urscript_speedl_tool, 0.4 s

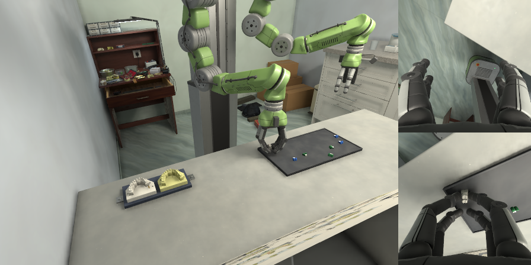R 228 477 672, -1 99 -14, 100 0 -4, 10, tips 18 -13 147, 18 13 147, -18 11 147, -18 -11 146. L 661 382 1010, 0 100 0, -66 0 -75, 126, tips 18 74 147, 18 -74 147, -18 -74 147, -18 74 147. Base. Camera 504, -4 50 86, 100 7 0

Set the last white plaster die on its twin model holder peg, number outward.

speedl(in_tool([-0.001, 0.001, -0.012, 0.00, 0.00, 0.00]), a=5) # right
rq_move(255) # right
set_thumb([0.000, 0.021, -0.009]) # right
set_index([0.000, -0.028, -0.015]) # right
set_middle([0.000, -0.028, -0.013]) # right
set_ring([0.000, 0.028, -0.013]) # right
speedl(in_tool([0.000, 0.000, 0.000, 0.00, 0.00, 0.00]), a=5) # left
rq_move(0) # left
set_thumb([0.000, 0.000, 0.000]) # left
set_index([0.000, 0.000, 0.000]) # left
set_middle([0.000, 0.000, 0.000]) # left
set_ring([0.000, 0.000, 0.000]) # left
set_base([0.000, 0.000, 0.000])
